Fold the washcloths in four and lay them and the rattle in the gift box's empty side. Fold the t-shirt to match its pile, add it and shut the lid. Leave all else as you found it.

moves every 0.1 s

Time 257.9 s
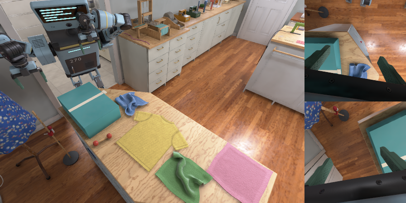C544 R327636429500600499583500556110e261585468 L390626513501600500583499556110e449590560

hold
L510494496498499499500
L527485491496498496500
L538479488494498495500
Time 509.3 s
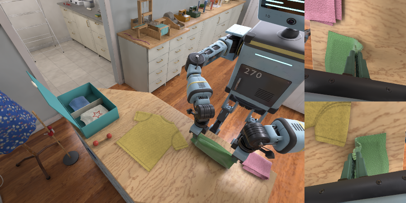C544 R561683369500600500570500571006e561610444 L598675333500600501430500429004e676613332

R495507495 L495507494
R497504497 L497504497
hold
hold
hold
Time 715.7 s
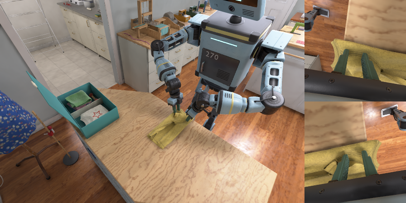C544 R544696428518597482570500572030e510618508 L561695414481597518430499428030e646628383

R505481506493499505500 L504482505495500507500
R506489508489499508500 L507488506491500510500
R507491509487499509500 L508491508490501512500
R507490509487499508500e493495514 L508491508490501513500e518498495
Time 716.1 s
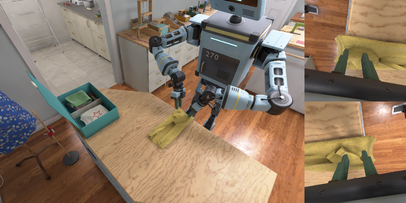C544 R546688432508594467568519571030e506614514 L564687416467594507432481430030e653627380

R507491508487500508500e494498513 L508492508490501512500
R507491509487500509500e496503513 L508491507490501512500
R509496511487499509500e498510512 L510496509490501512500
R511500512487499509500 L511500512490501512500
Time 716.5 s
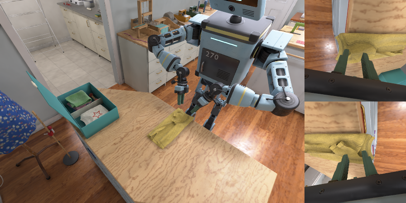C544 R550684436495586449563542565030e504615520 L568684420449586494437458435030e660628379

R513505513487499509500 L513506514490501512500
R513506514487499510500 L513507514490502512500
R514508515487498510500 L514508515490502512500
R514508513487498509500 L513508514489501512500
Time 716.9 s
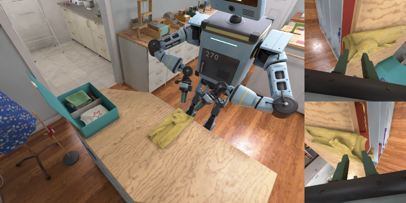C544 R556687442485573433554563556030e506626525 L574687426434573483445438444030e666637382

R511513510488499509500 L510513512490501511500
R507517507489500508500 L507518508491501510500
R504518504492500507500e509521503 L504519504492501508500
R502515502494500505500e507513500 L502515502494500505500
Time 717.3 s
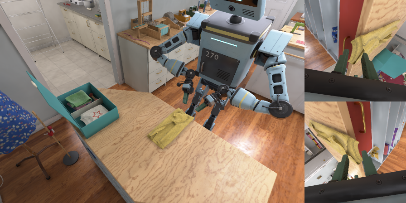C544 R559693446478561424546575547030e510638527 L578693430424561476455424453030e672647387

R501509500e504507501 L500508501497500502500
Re501503501
hold
hold
L500500499
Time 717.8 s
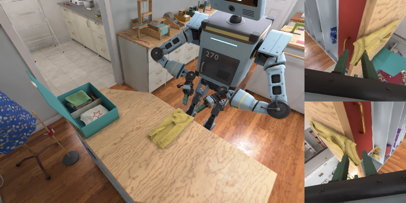C544 R560696446476557421543579544030e511639527 L578696430422557473457421456030e672648389

hold
R499500500 L500501499
hold
R499500500 L500500499
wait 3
R500500500500500500536 L500500500500500500536
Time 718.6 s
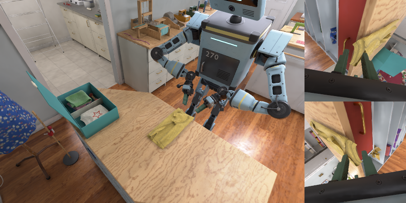C544 R559696446476557422543579544030e511639527 L577696430422557473457421456030e672648388

hold
hold
hold
hold
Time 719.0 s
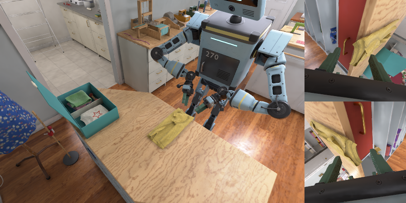C544 R559696446476557422543579544066e511639527 L577696430422557473457421456066e672648388

hold
R499501499 L499502499
R498503498 L498503498
R496506497 L496505497
R494508496 L494507496
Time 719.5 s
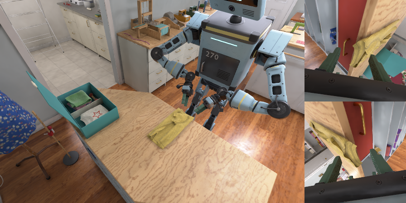C544 R558697445476557421543579544066e511639527 L576697429422557473457421456066e672648389

R493508495 L494509495
R493508495 L494509494e495499499
R493507494 L493507494
R492505493 L492505493
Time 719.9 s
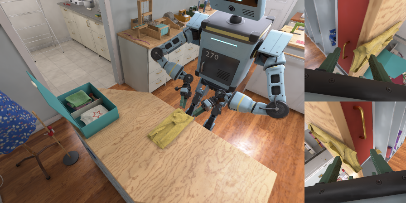C544 R556700443476557422543579544066e511640528 L574700427422557473457421456066e670648388

R492503492 L492503492
R492501492 L492501492
R491500491 L492500491
R492501491 L492500491
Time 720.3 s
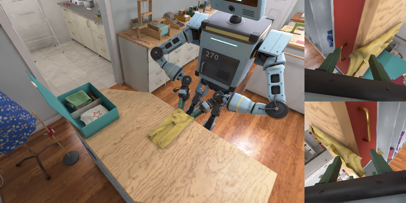C544 R551701439476557421543579544066e511639527 L570701423422557473457421456066e668647388

R492501491e499494495 L492500490
R492500491e498493494 L492500491
R493498493 L493498493
R496496496 L496495496
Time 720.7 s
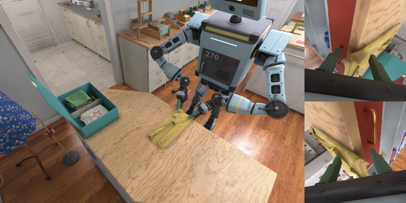C544 R548701435476557422543579544066e510637525 L566701419422557474457421456066e667646387

R498490498 L498490498
R500488500 L500489499
R500489500 L500490499
R500492499 L500492500
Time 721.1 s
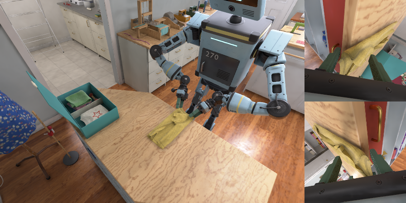C544 R547697435476557421543579544066e509634525 L566697419422557474457421456066e667644386

R499495500 L500495500
L500497500
R500499500
hold
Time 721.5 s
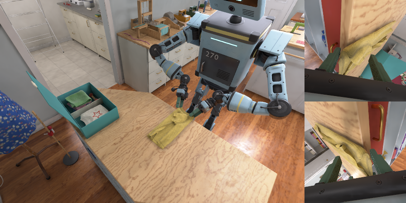C544 R547695435476557422543579544066e508633526 L566695419422557473457421456066e667643386

hold
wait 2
L499500501
Le497498499
L500500501
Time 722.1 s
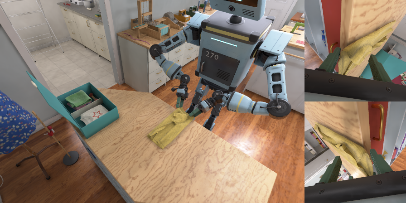C544 R547695435476557421543579544066e508633525 L565695419422557473457421456066e666643385

hold
hold
hold
R500500500500500500493 L500500500500500500493
hold
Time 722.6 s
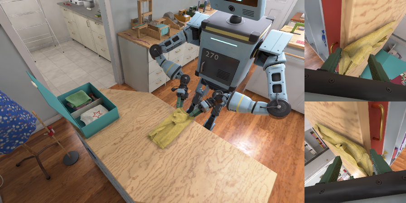C544 R547695435476557421543579544059e508633525 L566695419422557473457421456059e666643385

R500500500500500500493 L500500500500500500493
R500500500500500500493 L500500500500500500493
L500500500500500500493
R500500500500500500493 L500500500500500500493
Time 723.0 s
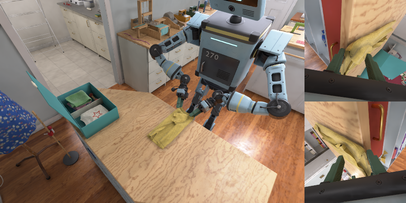C544 R547695435476557421543579544046e508633525 L566695419422557473457421456045e666643385

L500500500500500500493
R500500500500500500493 L500500500500500500493
L500500500500500500493
R500500500500500500493 L500500500500500500493
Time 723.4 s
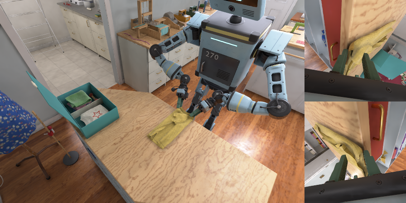C544 R547695435476557421543579544032e508633525 L566695419422557474457421456031e666643385

L500500500500500500496
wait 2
R500499500
L500499500
hold
